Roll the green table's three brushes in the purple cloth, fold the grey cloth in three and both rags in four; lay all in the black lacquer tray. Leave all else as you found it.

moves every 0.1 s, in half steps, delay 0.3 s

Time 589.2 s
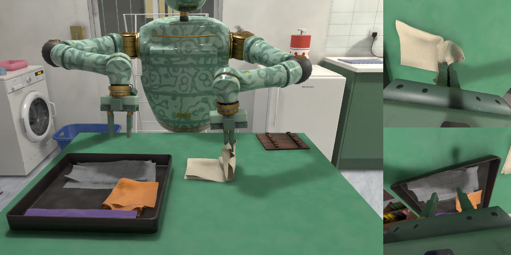C521 R440588465498597476600500493046e378528513 L526599461508600500599492494002e585540497

L468506504499502494500
L468510504499502494500
L468512506499502494500
L468514506499500494500
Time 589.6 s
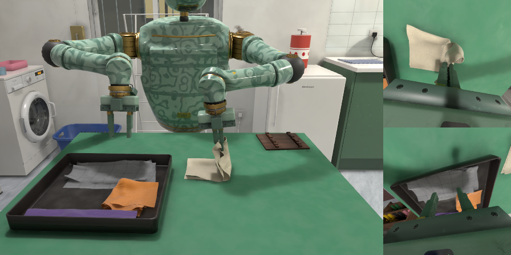C521 R440588465498597476600500493046e378528513 L519599462513599499599487492002e578539493

L470518503499502494500
L470524505499502494500
L472526505499502494500
L474526504499502494500e465522498
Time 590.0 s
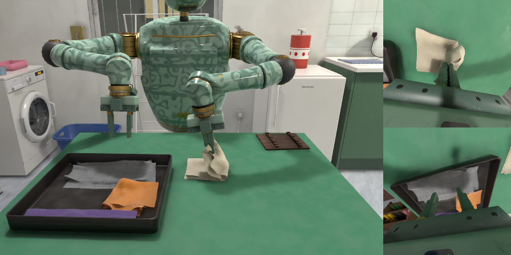C521 R440587465498597476600500493046e378528513 L512602463518598498598482491002e569540490

L480524503499502496500
L486520502499502496500
L490514502
L492512501
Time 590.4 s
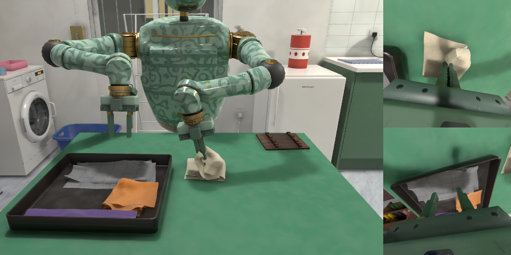C521 R440588465498597476600500493046e378528513 L506608464522597498597478490002e561543489

L496506501
hold
hold
hold
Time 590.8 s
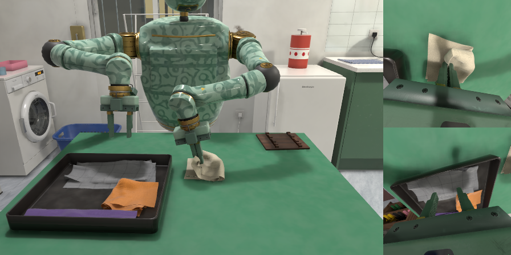C521 R440588465498597476600500493046e378528513 L504611464524597498597476489002e557546489

L498502502501500506500
L498504502501500516500
L498504502502500522500
L496504503502500524500
L494504503502500524500
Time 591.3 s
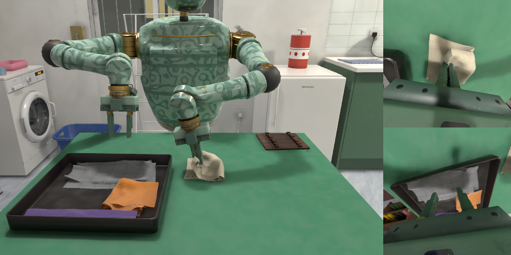C521 R440588465499597476600500493046e377528513 L503611464520598498597480489002e558546490

L494502503501500520510
L492500503502500514507
L490500502502500510507
L490500502501498508500
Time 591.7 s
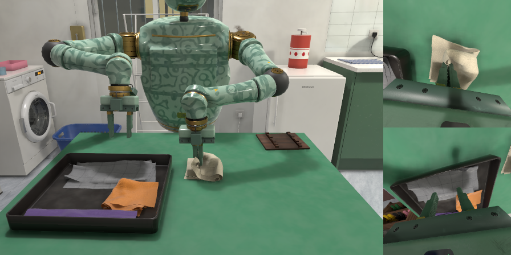C521 R440588465499597476600500493046e377528513 L503612464503600499599497489005e566550492

L490500502501498508510
L490500502501500506500
L488500502
L487498504
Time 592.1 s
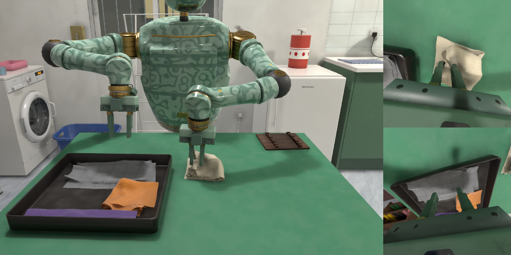C521 R440588465498597476600500493046e377528513 L500612464495600501599505490030e568552493

L489500504
L489500504
L487502506498500502497
L487502506
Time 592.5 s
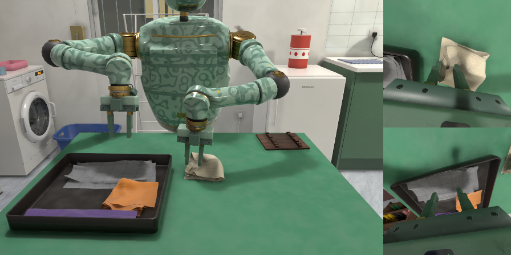C521 R440588465498597476600500493046e377528513 L498613465494600501599506489030e567553493

L489502504500500500500
L489500504
L487500506
L487500506
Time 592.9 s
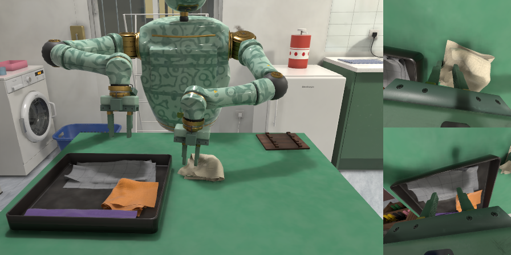C521 R440588465498597476600500493046e377528513 L495613466493600501599507489027e566554493

L489500504500500500497
L492500503
L492500503
hold
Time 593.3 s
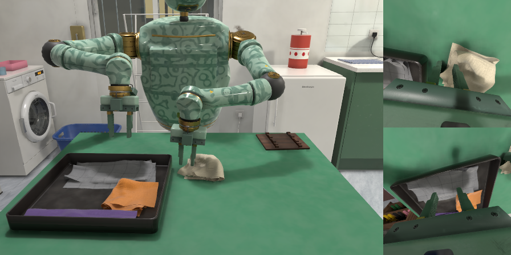C521 R440588465498597476600500493046e377528513 L492614467493600501599507489027e563554493

hold
hold
hold
L500498502
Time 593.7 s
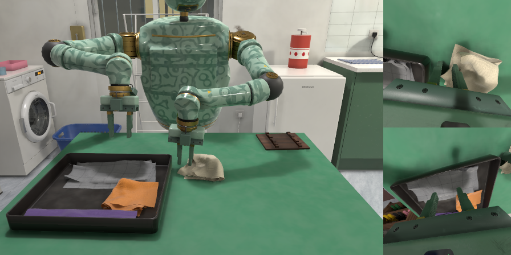C521 R440588465498597476600500493046e377528513 L491614467493600501599507490024e562554493

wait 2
L500482500499500496500
L500464500499500492500
L500454502498500490500
L502454502499500492500
L510456500
L520460499502500498500
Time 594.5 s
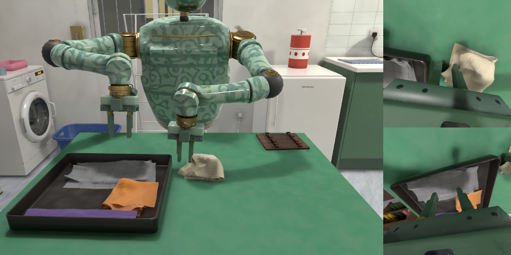C521 R440588465498597476600500493046e377528513 L491610467496600500599504489024e561551491

L532462496
L538466495
L538472495
L530480497
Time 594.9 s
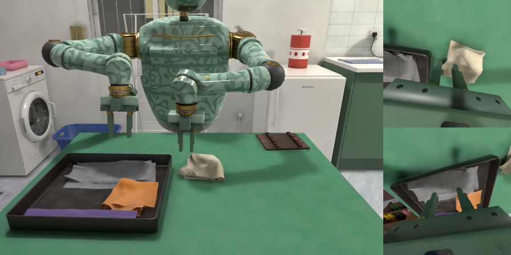C521 R440588465498597476600500493046e377528513 L493600467500600500599500490024e562543490

L516488497
hold
hold
L506514499500500500493e503518504
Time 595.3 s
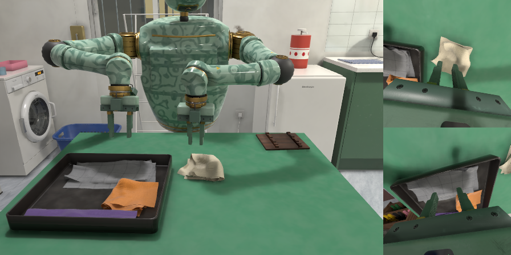C521 R440588465498597476600500493046e377528513 L501594466500600500599500489024e569539490

L512530498500500500486
L517542495
L517546495498500500496
L515544495
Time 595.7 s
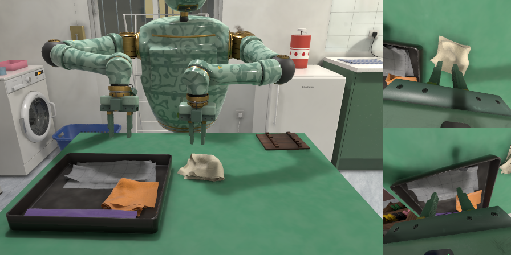C521 R440588465499597476600500493046e377528513 L502595466500600500599500489020e569540491

L511538496
L506534497
L502530500
L500526502
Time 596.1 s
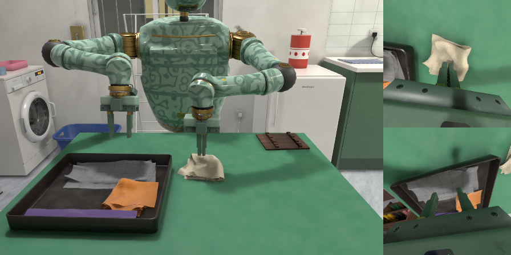C521 R440588465498597476600500493046e377528513 L505605464500600500599500489003e572547493

L500524502
L500522500
L500518500
L500512500
